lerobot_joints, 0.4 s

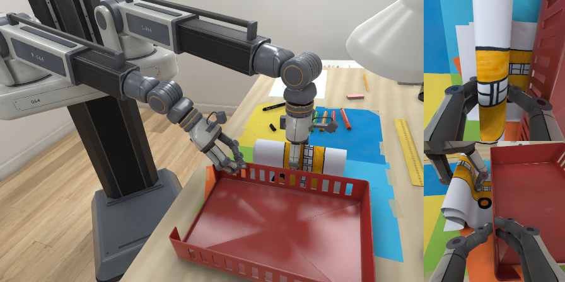R joints -40 75 131 8 -31 80, 583 293 58, 50 50 -71, 71 -71 0, 0, tips 0 -8 145, 12 7 146, -12 8 146. L joints 24 82 217 0 -81 110, 626 431 33, 1 0 -100, 70 -72 0, 16, tips 0 21 145, 12 -13 147, -12 -12 147. Torso joints 600. Camera 1088 67 496, -80 26 -55, 38 92 -12
{"right_j1.pos": -39.6, "right_j2.pos": 75.4, "right_j3.pos": 130.6, "right_j4.pos": 7.6, "right_j5.pos": -30.5, "right_j6.pos": 79.9, "right_grip.pos": 0, "right_thumb_x.pos": 0.0, "right_thumb_y.pos": -8.4, "right_thumb_z.pos": 144.8, "right_index_x.pos": 11.5, "right_index_y.pos": 6.8, "right_index_z.pos": 145.9, "right_middle_x.pos": -11.5, "right_middle_y.pos": 7.6, "right_middle_z.pos": 146.4, "left_j1.pos": 24.3, "left_j2.pos": 81.7, "left_j3.pos": 216.5, "left_j4.pos": 0.0, "left_j5.pos": -81.3, "left_j6.pos": 110.0, "left_grip.pos": 13, "left_thumb_x.pos": 0.0, "left_thumb_y.pos": 20.8, "left_thumb_z.pos": 145.1, "left_index_x.pos": 11.5, "left_index_y.pos": -12.5, "left_index_z.pos": 146.7, "left_middle_x.pos": -11.5, "left_middle_y.pos": -12.0, "left_middle_z.pos": 146.7, "t1.pos": 600.3}

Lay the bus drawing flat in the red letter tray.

{"right_j1.pos": -39.6, "right_j2.pos": 75.4, "right_j3.pos": 130.6, "right_j4.pos": 7.7, "right_j5.pos": -30.5, "right_j6.pos": 79.9, "right_grip.pos": 0, "right_thumb_x.pos": 0.0, "right_thumb_y.pos": 1.0, "right_thumb_z.pos": 140.5, "right_index_x.pos": 11.5, "right_index_y.pos": 0.2, "right_index_z.pos": 142.9, "right_middle_x.pos": -11.5, "right_middle_y.pos": -0.2, "right_middle_z.pos": 143.4, "left_j1.pos": 24.1, "left_j2.pos": 81.9, "left_j3.pos": 217.1, "left_j4.pos": 0.0, "left_j5.pos": -81.5, "left_j6.pos": 110.2, "left_grip.pos": 12, "left_thumb_x.pos": 0.0, "left_thumb_y.pos": 20.9, "left_thumb_z.pos": 145.2, "left_index_x.pos": 11.5, "left_index_y.pos": -12.2, "left_index_z.pos": 146.7, "left_middle_x.pos": -11.5, "left_middle_y.pos": -11.4, "left_middle_z.pos": 146.6, "t1.pos": 600.3}
